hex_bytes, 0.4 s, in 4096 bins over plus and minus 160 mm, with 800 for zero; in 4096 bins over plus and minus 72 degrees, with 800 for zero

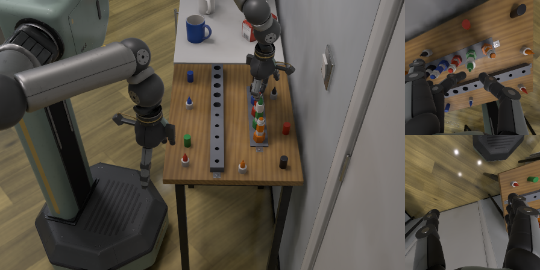R -126 895 764, 0 100 0, 25 0 97, 126, tips 0 -75 145, 23 74 147, 0 74 147, -23 74 147. L 176 992 1124, 0 100 1, -46 1 -89, 23, tips 0 21 145, 23 -90 139, 0 -20 146, -23 -86 141. Base. Camera 1156, -1 73 69, 100 1 0

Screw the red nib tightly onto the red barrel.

8008008008008008000008008008008008008008008008008008008005EBB7974B7FD7FE48CAC780082D8008007BB7C38007D580B8007907A4800800800
